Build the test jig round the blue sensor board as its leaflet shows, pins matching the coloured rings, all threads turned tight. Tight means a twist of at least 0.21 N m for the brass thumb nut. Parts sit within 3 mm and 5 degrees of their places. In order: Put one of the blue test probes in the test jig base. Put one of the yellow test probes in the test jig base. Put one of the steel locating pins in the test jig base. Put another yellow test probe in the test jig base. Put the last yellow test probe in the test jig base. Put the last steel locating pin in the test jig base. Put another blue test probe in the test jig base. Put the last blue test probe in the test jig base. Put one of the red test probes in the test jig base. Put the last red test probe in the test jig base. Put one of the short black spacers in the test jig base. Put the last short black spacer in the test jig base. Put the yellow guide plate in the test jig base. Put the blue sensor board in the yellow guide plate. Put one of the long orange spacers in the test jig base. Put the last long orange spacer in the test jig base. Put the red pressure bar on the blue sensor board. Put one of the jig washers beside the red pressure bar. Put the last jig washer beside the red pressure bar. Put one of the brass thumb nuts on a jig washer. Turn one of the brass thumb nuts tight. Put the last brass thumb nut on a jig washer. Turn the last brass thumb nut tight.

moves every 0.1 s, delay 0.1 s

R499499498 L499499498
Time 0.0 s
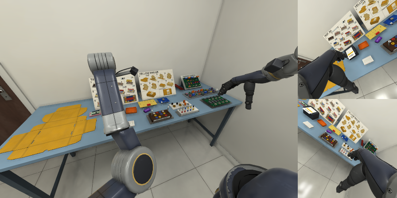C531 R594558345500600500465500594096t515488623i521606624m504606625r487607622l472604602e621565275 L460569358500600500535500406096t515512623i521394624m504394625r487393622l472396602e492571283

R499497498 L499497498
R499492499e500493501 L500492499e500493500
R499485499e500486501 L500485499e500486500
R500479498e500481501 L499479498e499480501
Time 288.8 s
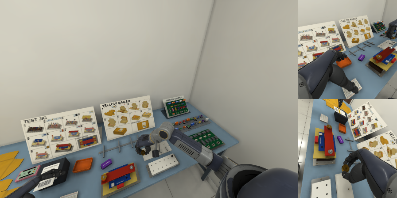C531 R493646336500600500402500521019t515530624i524564626m506564625r490543556l478542551e586617299 L399642292553583519506519402096t515512623i521394624m504394625r487393622l472396602e413626195

R492499491500482500500
R492500491500482500500e495491514
R493500492500482500500
R494500492500483501500
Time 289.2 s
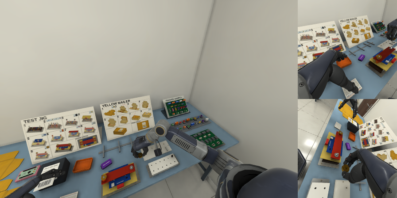C531 R490646332500600500400500494019t515530624i524564626m506564625r490543556l478542551e584614305 L399642292553583519506519402096t515512623i521394624m504394625r487393622l472396602e413626195

R494499492500483501500
R493499492500482500500
R494500493500482500500
R494500494500482500500
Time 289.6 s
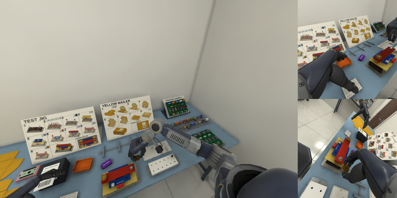C531 R486646329500600500406500467019t515530624i524564626m506564625r490543556l478542551e580611310 L399642292553583519506519402096t515512623i521394624m504394625r487393622l472396602e413626195

R494500493500482500500
R495500493500483500500e487491514
R495500494500483500500
R493501492500484500500
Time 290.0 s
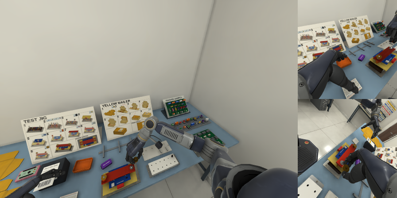C531 R484646327500600500418500442019t515530624i524564626m506564625r490543556l478542551e574608316 L399642292553583519506519402096t515512623i521394624m504394625r487393622l472396602e413626195

R491501490500487500500
R489502488500493500500
R489504488
R494503492
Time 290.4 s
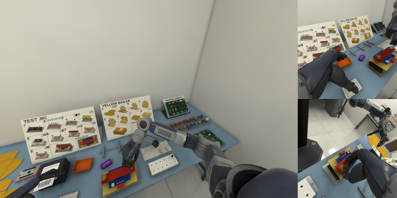C531 R479647322500600500428500430019t515530624i524564626m506564625r490543556l478542551e568607319 L399642292553583519506519402096t515512623i521394624m504394625r487393622l472396602e413626195

hold
Rt502515496i497489497
R501500499
hold
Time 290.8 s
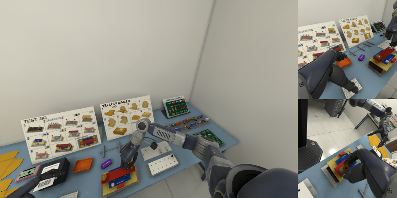C531 R478647321500600500428500430019t515530624i523564626m506564625r490543556l478542551e567607319 L399642292553583519506519402096t515512623i521394624m504394625r487393622l472396602e413626195

R501502499t502516495m501494498
R501504499499500500500
R501505499
R501504499
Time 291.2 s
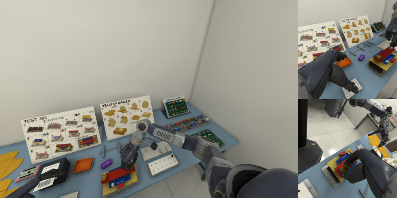C531 R478649321500600499428499430020t515529624i523564626m507564625r490543556l478542551e567608319 L399642292553583519506519402096t515512623i521394624m504394625r487393622l472396602e413626195

R501502500
hold
hold
R501502499
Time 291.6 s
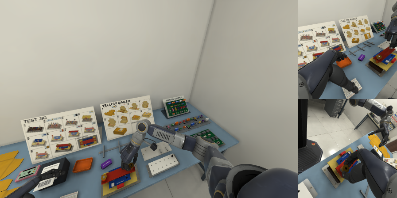C531 R478650321500600499428499430020t515529624i523564626m507564625r490543556l478542551e566609319 L399642292553583519506519402096t515512623i521394624m504394625r487393622l472396602e413626195

R501504499
R501505499
R501504499
hold
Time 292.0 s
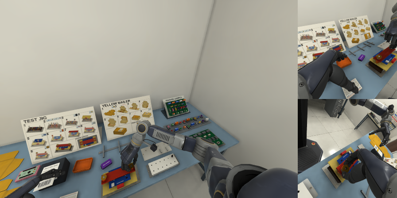C531 R478652321500600499428499430020t515529624i523564626m507564625r490543556l478542551e566609318 L399642292553583519506519402096t515512623i521394624m504394625r487393622l472396602e413626195

hold
R502501500500521499500e515505490
R502501500500542499500
R502501499500550499500
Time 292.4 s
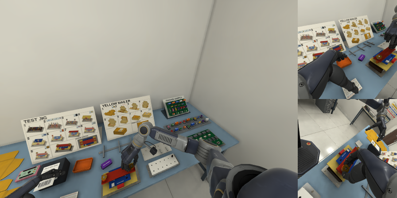C531 R478652321501600499415500447019t514530624i523564626m507564625r490543556l478542551e569611316 L399642292553583519506519402096t515512623i521394624m504394625r487393622l472396602e414626195

R502501499500551499500
R501501500500551499500
R501501500500550499500
R501500500501550500500
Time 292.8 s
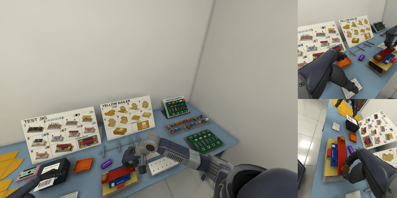C531 R478652321501600498402501521019t513530624i523564626m507564625r490543556l478542551e577620303 L399642292553583519506519402096t515512623i521394624m504394625r487393622l472396602e413626195

R501500500501551499500
R501500500500552499500
R501500500500551499500e461516489
R501500500500550499500t504516495m499494498
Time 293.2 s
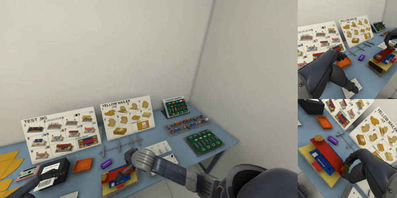C531 R478652321500600497445502583020t514529624i523564626m507564625r490543556l478542551e566632291 L399642292553583519506519402096t515512623i521394624m504394625r487393622l472396602e413626196

R501500500501547499500
R501500499501529499500
R501500499500510500500
hold
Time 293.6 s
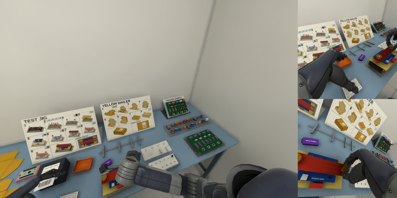C531 R478652321500600498496502600020t514529624i523564626m506563625r490543556l478542551e551634292 L399642292553583519506519402096t515512623i521394624m504394625r487393622l472396602e413626195

R501500499500500500500t504512497i500493497m500497499
hold
Rt503509498i500495498m500498499
R501500499501500500500t501503500i499498500m500499500
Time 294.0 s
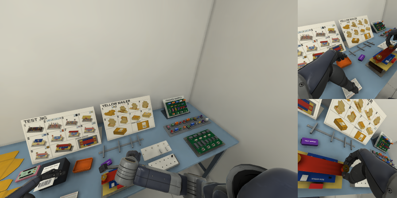C531 R478652321500600498496502600020t514529624i524564625m507564625r490543556l478542551e551634292 L399642292553583519506519402096t515512623i521394624m504394625r487393622l472396602e413626195

R501500499502496500500t500499500i499501501m500501500e504499502
R501500499501478499500t500498500i499502501m500502500
R501501499500459499500t500497500i499503500m500503500e536500491
R501500499500449500500t500496500i500504500m500504500
